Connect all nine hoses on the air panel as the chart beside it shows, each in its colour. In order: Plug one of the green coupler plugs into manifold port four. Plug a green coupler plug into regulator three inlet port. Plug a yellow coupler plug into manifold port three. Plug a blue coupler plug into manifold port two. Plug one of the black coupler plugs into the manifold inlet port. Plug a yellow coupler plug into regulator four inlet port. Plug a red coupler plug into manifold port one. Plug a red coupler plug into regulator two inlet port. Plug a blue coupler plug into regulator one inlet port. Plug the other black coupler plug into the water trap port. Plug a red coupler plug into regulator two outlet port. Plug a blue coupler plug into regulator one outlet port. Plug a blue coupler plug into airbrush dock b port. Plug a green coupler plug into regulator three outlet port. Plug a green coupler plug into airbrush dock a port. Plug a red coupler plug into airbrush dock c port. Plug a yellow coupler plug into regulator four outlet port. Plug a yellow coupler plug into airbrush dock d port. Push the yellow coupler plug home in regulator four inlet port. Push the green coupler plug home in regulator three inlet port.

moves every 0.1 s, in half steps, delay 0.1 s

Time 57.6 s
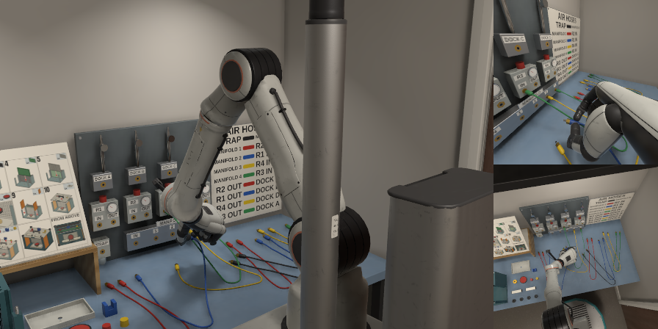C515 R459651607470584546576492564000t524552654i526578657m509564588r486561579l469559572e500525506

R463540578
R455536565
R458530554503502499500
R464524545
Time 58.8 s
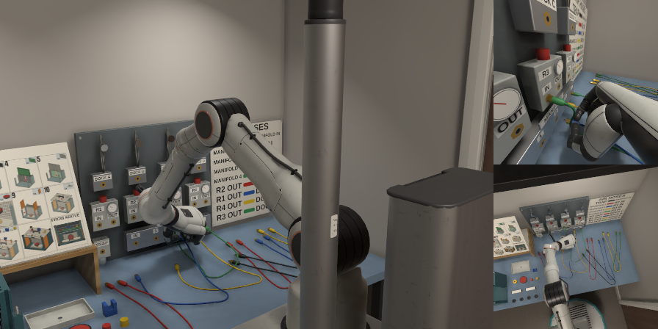C515 R445663633477584548581489558000t524552655i526578657m509564588r486561579l469559572e488547520

hold
hold
R498500505
R493500510500502500500
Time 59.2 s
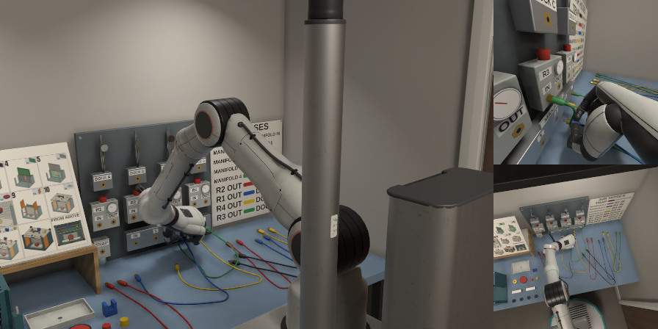C515 R445663633477584548581489558000t524552655i526578657m509564588r486561579l469559572e487548521

R491502511500504500500
R491502509500504500500
R494500508500504500500
R495498506
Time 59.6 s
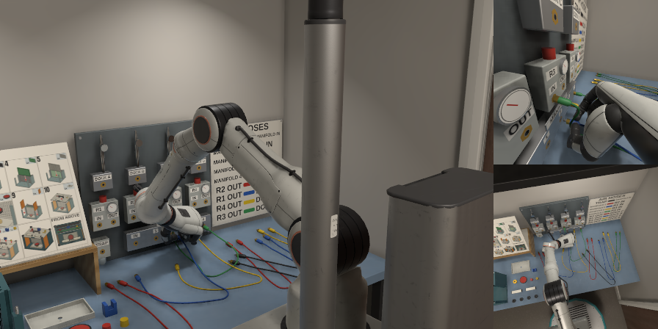C515 R443664636478584549583490555000t524552655i526578657m509564589r486561579l469559572e486551522

R498498505
R498498504
R498498504
R498498505
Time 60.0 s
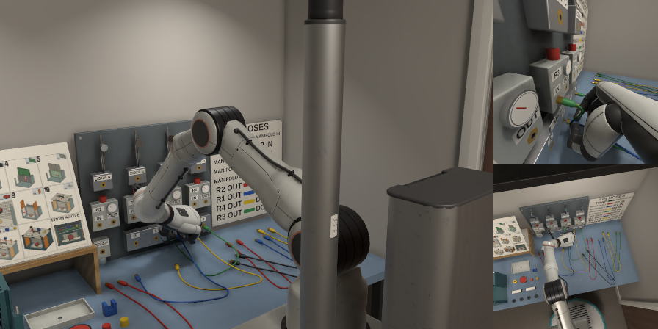C515 R442664637478584549583490555000t524552655i526578657m509564589r486561579l469559572e485552522

Rt502507497i502492496
R499498502t502509496i502491495
Rt502510496i502490495
Rt502511495i502489494
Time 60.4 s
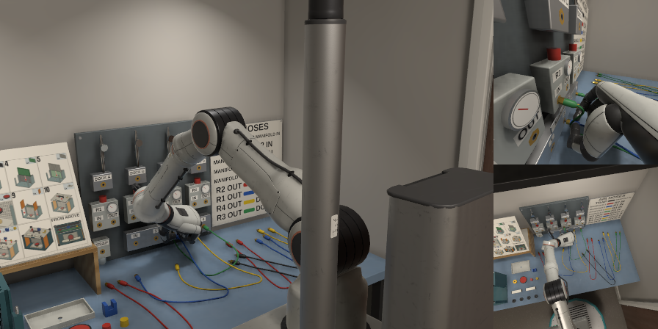C515 R442664637478584549583490555000t524552655i526578657m509564589r486561579l469559572e485552523

Rt502512494i502488493
Rt502513494i502487493
hold
hold
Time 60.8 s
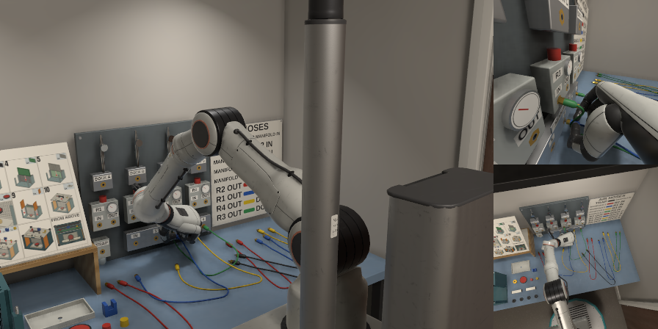C515 R442664637478584549583490555000t523552655i526578657m509564588r486561579l469559572e485552523

R497498501t503515493i503485492m500500501
Rt504519491i504481489
R497496501t504520490i504481488
R497496501i504480488
